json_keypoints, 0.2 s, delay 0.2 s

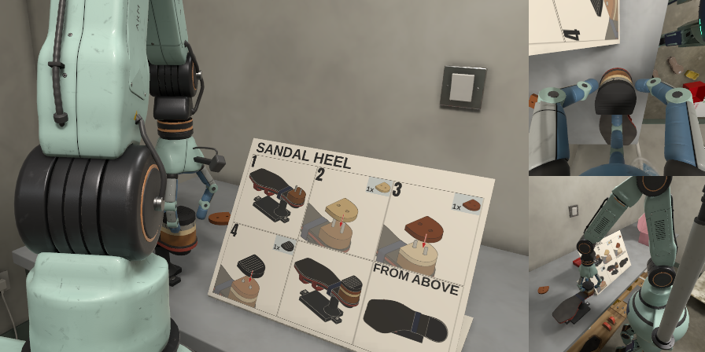R 322 58 141, 0 -1 -100, -65 76 0, 60, tips 0 -39 146, 33 19 146, -33 19 146. Base. Camera -429 -278 497, 92 22 -32, 24 -97 1
{"arm": {"points": [322.3, 58.7, 261.1, 348.3, 27.6, 141.2, 295.9, 88.6, 141.0], "thumb": [0.0, -38.7, 146.2], "index": [33.0, 19.1, 145.9], "middle": [-32.7, 18.9, 145.9]}, "base": [0.0, 0.0, 0.000]}

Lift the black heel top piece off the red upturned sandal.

{"arm": {"points": [322.4, 58.8, 257.2, 346.4, 30.3, 137.4, 298.6, 85.9, 137.0], "thumb": [0.0, -32.0, 146.9], "index": [28.4, 15.9, 146.4], "middle": [-28.1, 16.4, 146.5]}}
